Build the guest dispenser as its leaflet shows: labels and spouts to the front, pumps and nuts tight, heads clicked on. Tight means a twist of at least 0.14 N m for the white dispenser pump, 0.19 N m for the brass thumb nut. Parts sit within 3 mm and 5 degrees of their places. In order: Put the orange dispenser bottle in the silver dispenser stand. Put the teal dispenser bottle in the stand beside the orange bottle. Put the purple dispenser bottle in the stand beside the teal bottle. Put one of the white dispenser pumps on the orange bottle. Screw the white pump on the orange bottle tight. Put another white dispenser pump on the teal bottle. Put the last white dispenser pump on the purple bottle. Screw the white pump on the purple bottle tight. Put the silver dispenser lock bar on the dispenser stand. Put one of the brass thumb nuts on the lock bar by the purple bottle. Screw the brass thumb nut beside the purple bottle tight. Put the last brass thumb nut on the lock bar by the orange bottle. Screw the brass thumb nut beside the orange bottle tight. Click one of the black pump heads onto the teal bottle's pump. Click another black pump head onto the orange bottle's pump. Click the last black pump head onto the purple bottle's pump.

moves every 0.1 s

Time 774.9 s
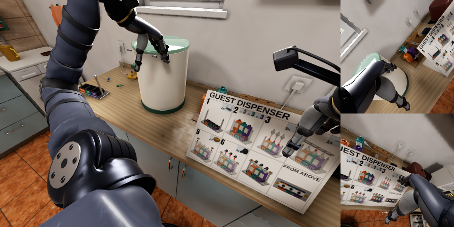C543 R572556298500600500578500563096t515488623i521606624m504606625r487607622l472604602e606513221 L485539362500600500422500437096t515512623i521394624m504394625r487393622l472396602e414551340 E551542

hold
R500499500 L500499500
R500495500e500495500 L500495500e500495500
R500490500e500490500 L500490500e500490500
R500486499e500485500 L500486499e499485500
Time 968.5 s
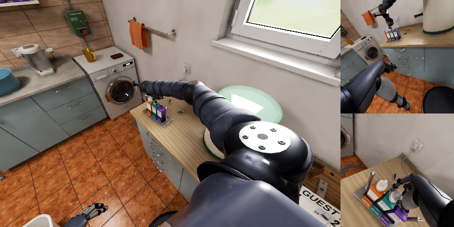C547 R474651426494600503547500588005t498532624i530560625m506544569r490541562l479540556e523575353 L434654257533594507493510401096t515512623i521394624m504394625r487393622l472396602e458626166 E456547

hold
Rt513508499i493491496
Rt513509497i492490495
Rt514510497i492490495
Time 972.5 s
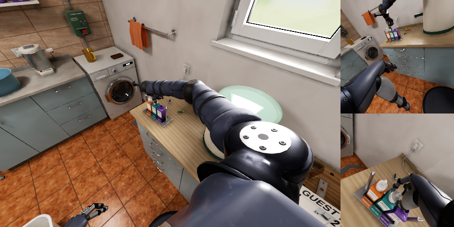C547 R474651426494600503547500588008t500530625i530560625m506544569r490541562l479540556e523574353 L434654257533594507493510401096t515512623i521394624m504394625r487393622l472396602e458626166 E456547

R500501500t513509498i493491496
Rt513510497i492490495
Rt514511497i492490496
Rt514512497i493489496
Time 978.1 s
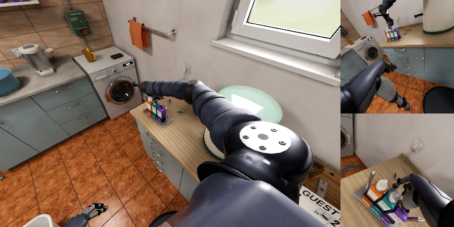C547 R474651426494600503547500588005t498532624i531560625m506544569r490541562l479540556e523575353 L434654257533594507493510401096t515512623i521394624m504394625r487393622l472396602e458626166 E456547

Rt512508500i494490497
Rt513507499i494491496
Rt514508499i493491496
Rt513509498i492491496
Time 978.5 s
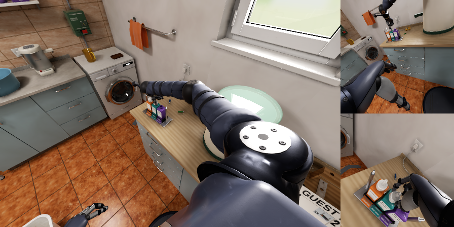C547 R474651426494600503547500588010t502528625i527562625m506544569r490541562l479540556e522575353 L434654257533594507493510401096t515512623i521394624m504394625r487393622l472396602e458626166 E456547

Rt513510497i492490496
Rt514512496i493489495
Rt513513496i494489496
Rt511515496i495488496
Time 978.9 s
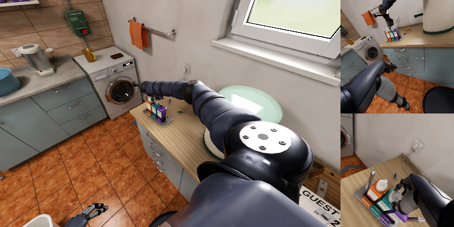C547 R474651426494600503547500588016t512524625i518565625m506544569r490541562l479540556e523575353 L434654257533594507493510401096t515512623i521394624m504394625r487393622l472396602e458626166 E456547

hold
Rt502499499i498503500
Rt500496499i500506500
Rt497496499i501505500
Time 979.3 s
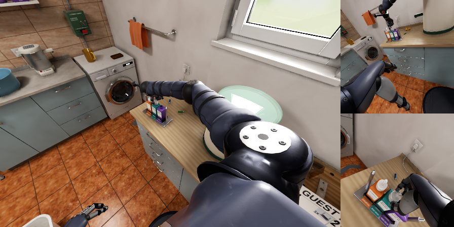C547 R474651426494600503547500588021t515521624i515570625m506544569r490541562l479540556e522575353 L434654257533594507493510401096t515512623i521394624m504394625r487393622l472396602e458626166 E456547

R500500500t491499500i507502500
Rt485504500i514497500
Rt483508500i516493500
Rt489509500i511491500
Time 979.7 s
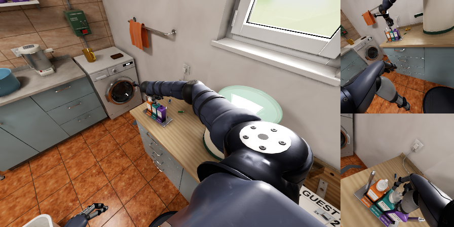C547 R474651426494600503547500588015t498525624i531566625m506544569r490541562l479540556e522575353 L434654257533594507493510401096t515512623i521394624m504394625r487393622l472396602e458626166 E456547

Rt499510500i502490499
Rt507513500i494488498
Rt511514499i492487496
Rt512508500i493490497
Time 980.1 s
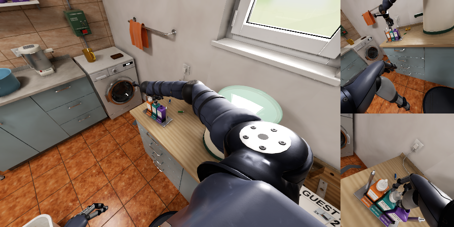C547 R474651426494600503547500588005t498532624i531559625m506544569r490541562l479540556e522575353 L434654257533594507493510401096t515512623i521394624m504394625r487393622l472396602e458626166 E456547

hold
Rt513507499i493491496
Rt513509498i492491496
Rt514510497i492491495
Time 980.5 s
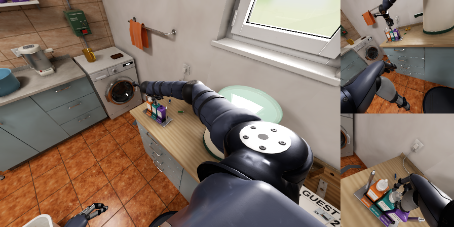C547 R474651426494600503547500588012t504527625i526563625m506544569r490541562l479540556e522575353 L434654257533594507493510401096t515512623i521394624m504394625r487393622l472396602e458626166 E456547

Rt513512496i492490495
Rt513513496i494489496
Ri495488496
Rt509516496
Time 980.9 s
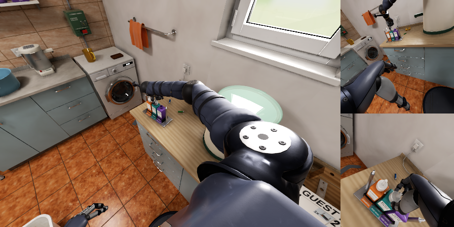C547 R474651426494600503547500588016t513524625i518565625m506544569r490541562l479540556e522575353 L434654257533594507493510401096t515512623i521394624m504394625r487393622l472396602e458626166 E456547

Rt502500499i496502500
Rt500497499i498505500
Rt499496499i500505500
Rt495498500i505503500
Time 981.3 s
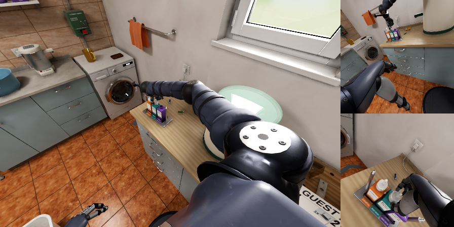C547 R474651426494600503547500588022t514520624i515570625m506544569r490541562l479540556e522575353 L434654257533594507493510401096t515512623i521394624m504394625r487393622l472396602e458626166 E456547

R500500500t488501500i512499500
Rt484506500i516494500
Rt485509500i513492500
Rt494510500i505491499
